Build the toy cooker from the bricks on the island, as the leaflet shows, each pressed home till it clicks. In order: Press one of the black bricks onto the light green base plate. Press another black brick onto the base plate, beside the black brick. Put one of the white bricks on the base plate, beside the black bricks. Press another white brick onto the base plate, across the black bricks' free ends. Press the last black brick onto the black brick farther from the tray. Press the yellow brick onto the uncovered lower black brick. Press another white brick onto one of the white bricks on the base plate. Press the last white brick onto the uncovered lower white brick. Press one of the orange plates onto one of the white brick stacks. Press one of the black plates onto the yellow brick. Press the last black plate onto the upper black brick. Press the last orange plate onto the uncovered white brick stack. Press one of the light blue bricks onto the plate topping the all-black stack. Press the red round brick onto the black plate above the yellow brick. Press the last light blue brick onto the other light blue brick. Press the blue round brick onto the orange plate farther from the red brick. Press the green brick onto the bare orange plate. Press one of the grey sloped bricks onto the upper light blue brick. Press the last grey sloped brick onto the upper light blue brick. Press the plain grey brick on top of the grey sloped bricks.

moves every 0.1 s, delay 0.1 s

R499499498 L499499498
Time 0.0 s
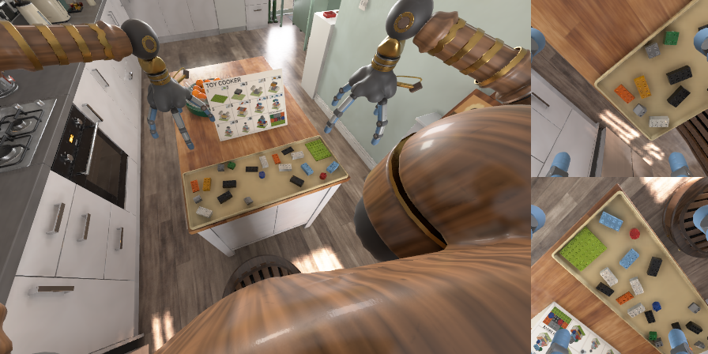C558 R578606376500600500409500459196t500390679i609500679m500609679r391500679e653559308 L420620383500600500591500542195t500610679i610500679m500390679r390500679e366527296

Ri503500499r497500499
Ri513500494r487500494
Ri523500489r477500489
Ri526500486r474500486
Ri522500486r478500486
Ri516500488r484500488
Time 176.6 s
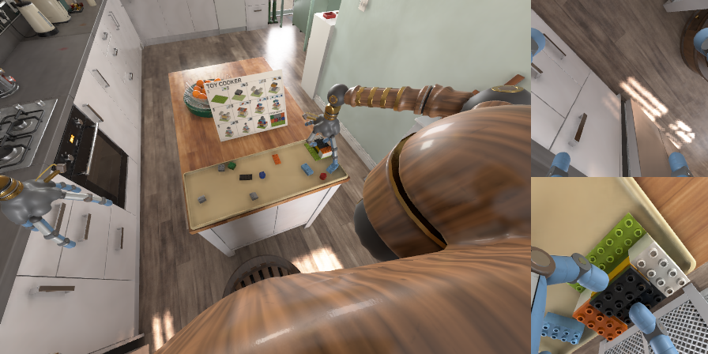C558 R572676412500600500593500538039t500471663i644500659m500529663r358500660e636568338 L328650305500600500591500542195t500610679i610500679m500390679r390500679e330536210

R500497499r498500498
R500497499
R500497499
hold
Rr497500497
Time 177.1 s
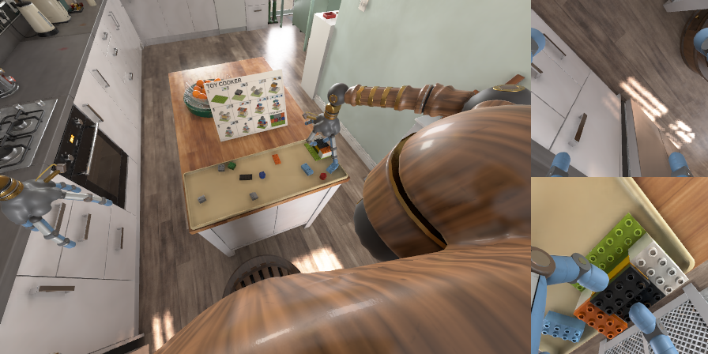C558 R571675412500600501593500538039t500471663i645500658m500529663r359500662e636568338 L328650305500600500591500542195t500610679i610500679m500390679r390500679e330536210

Rr497500497
Rr497500497
R501496499r497500497
R501490499r494500494
R500485499500496500500t500501500m500499499
R500482499499489500500
R500486499500483500500
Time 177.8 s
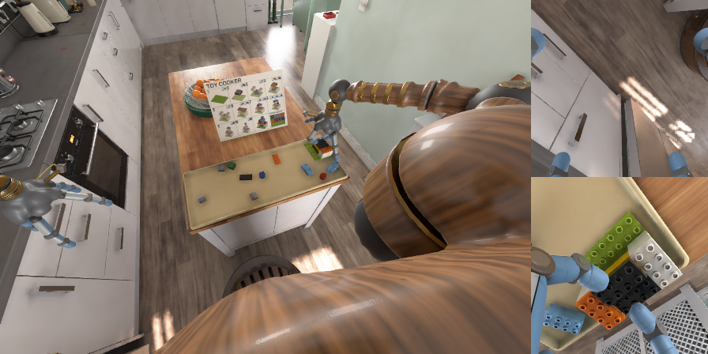C558 R571671412500600500591500542038t500471663i645500658m500529663r360500663e637565338 L328650305500600500591500542195t500610679i610500679m500390679r390500679e330536210

R500494499500477500500t500502499i497500503m500496498r496500496
R500500499500477500500t500502500i501500500m500498500r494500495
R500501499500481500500t500505500m500496500
R500501499500485500500m500496501
R500500499500487500500t500504500
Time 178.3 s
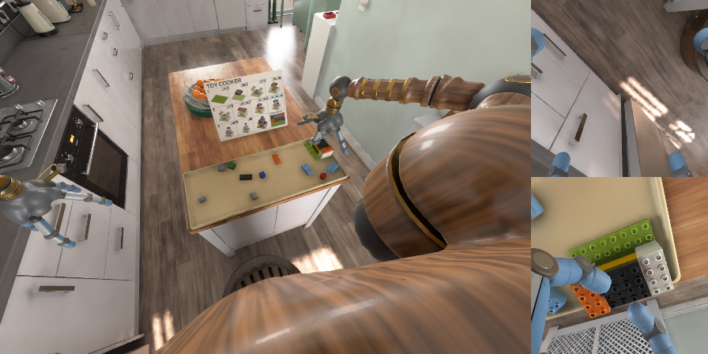C558 R571669412500600500568500573031t500475663i645500658m500526662r356500659e637562338 L328650305500600500591500542195t500610679i610500679m500390679r390500679e330536210

R501500499500488500500t500505500m500491500
R501501499500489500500m500495500e499504502
R500501499501490500500t500505500m500495500
R500501498501491500500t500505500m500495500
R501501499500492500500t500505500m500495500
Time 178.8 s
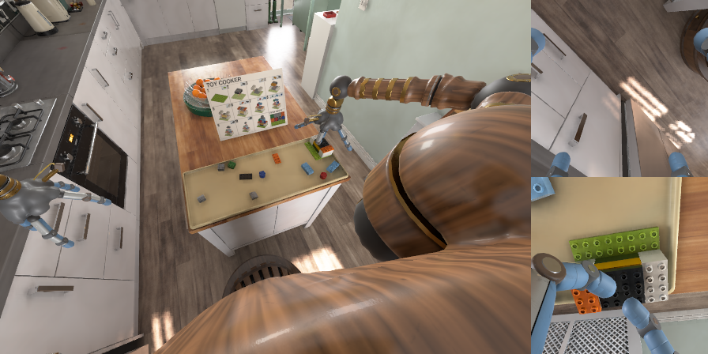C558 R571668412500600501551499586017t500482663i644500659m500518663r354500658e637562338 L328649305500600500591500542195t500610679i610500679m500390679r390500679e331535209

R500503499500493500500t500505500m500495500
R499503499500494500500t500505500m500495500
R500503499500495500500t500505500m500495500
R500502499500496500500t500505500m500495500
Rt500505500m500494499
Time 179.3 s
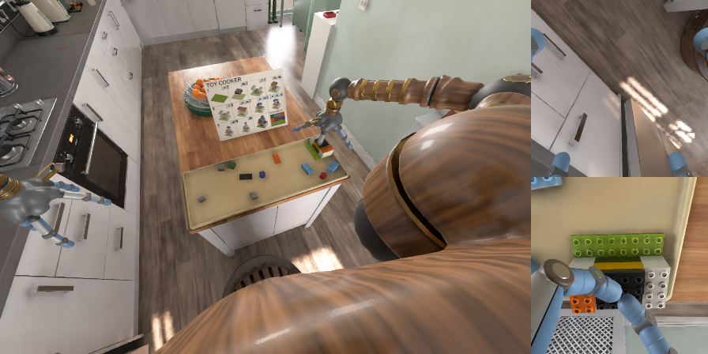C558 R572670412500600501540499592002t500490663i644500659m500511663r354500658e637562338 L328649305500600500591500542195t500610679i610500679m500390679r390500679e331535210

R501500499500499500500t500501499i501500499m500497498
Rt500502498i498500501m500496497r503500503
R500499499t500502498i497500503m500496497r505500504
Ri497500503r506500505
R500499499i499500501m500496498r505500504
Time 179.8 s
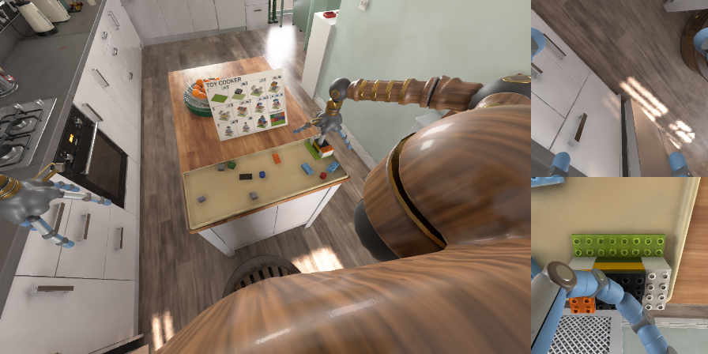C558 R571671412500600500539500592000t500492662i640500663m500508663r358500661e636563338 L328649305500600500591500542195t500610679i610500679m500390679r390500679e331535210

R500501499i498500501r506500505
R500504498
R500506498
R500506499i496500503r500500499
R501506499i494500504r498500498
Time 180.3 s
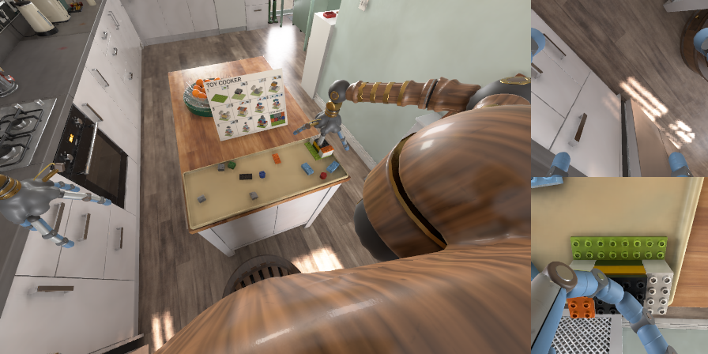C558 R571673412500600500539500592000t500492663i638500664m500508663r364500666e636563339 L328649305500600500591500542195t500610679i610500679m500390679r390500679e331535210

R501507499m500497498r499500499
R501509498m500497498r504500503
R501511498
R501512498r504500502
R501513499
